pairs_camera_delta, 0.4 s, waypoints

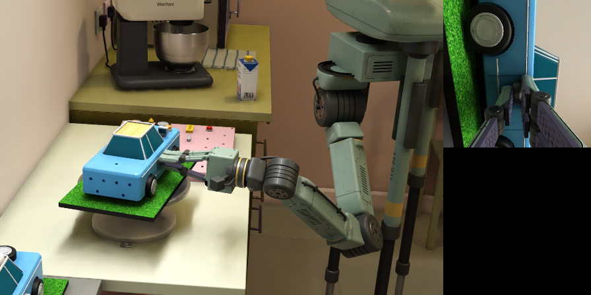R -113 31 1593, -97 -14 20, 6 -92 -38, 9. Base. Camera 1662, 5 -92 -38

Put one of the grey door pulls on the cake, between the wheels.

position x=-1 y=-2 z=+0 rotation rx=+0.0 ry=+0.6 rz=-1.1 grip=+15 | base forward=+0 left=+0 turn_left=+0.0
